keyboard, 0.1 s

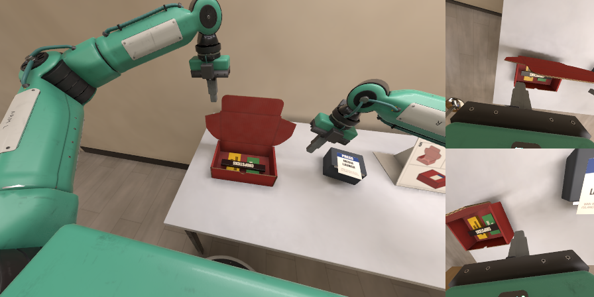R 310 376 364, -24 97 6, 91 24 -33, 0. L -31 243 476, 6 100 -2, 98 -6 -17, 0. Base. Camera 541, 0 72 70, 100 0 0

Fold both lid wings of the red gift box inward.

R> d3 w1 q2 L> d18 r8 w3 j1
